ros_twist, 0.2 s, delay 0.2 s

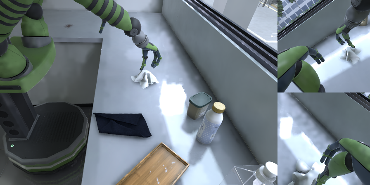R 746 -189 97, 0 0 -100, 92 40 0, 56, tips 15 5 146, 23 76 144, 6 77 144. L 568 -36 222, 0 0 -100, -100 0 0, 118, tips 15 27 141, 23 -110 144, 6 -110 144. Camera 596 -985 587, 11 76 -64, 99 -9 6

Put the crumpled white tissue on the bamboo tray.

right_twist: {linear: {x: -0.001, y: 0.005, z: -0.119}, angular: {x: 0.00, y: 0.00, z: 0.00}}
right_gripper: {position: 0.056}
right_thumb: {thumb_x: 0.000, thumb_y: 0.000, thumb_z: 0.000}
right_index: {index_x: 0.000, index_y: 0.000, index_z: 0.000}
right_middle: {middle_x: 0.000, middle_y: 0.000, middle_z: 0.000}
left_twist: {linear: {x: 0.000, y: 0.000, z: 0.000}, angular: {x: 0.00, y: 0.00, z: 0.00}}
left_gripper: {position: 0.118}
left_thumb: {thumb_x: 0.000, thumb_y: 0.000, thumb_z: 0.000}
left_index: {index_x: 0.000, index_y: 0.000, index_z: 0.000}
left_middle: {middle_x: 0.000, middle_y: 0.000, middle_z: 0.000}
